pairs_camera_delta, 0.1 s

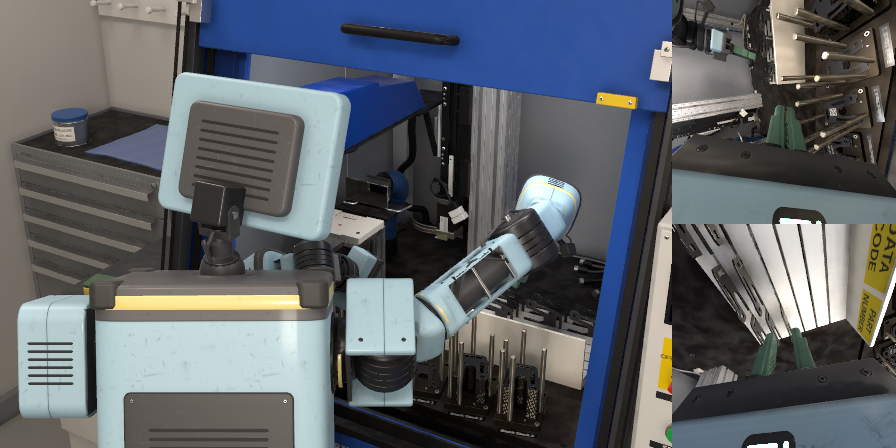R 389 116 2047, -20 82 53, -63 30 -71, 22. L 97 128 1844, 65 27 71, -48 87 11, 2. Base. Camera 1083, -2 -91 -41

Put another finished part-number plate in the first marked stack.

R: position x=-2 y=+8 z=+5 rotation rx=+0.4 ry=-2.2 rz=-1.2 | L: position x=+0 y=+8 z=+2 rotation rx=+0.5 ry=+0.5 rz=+0.0 grip=-2 | base forward=+0 left=+0 turn_left=+0.0
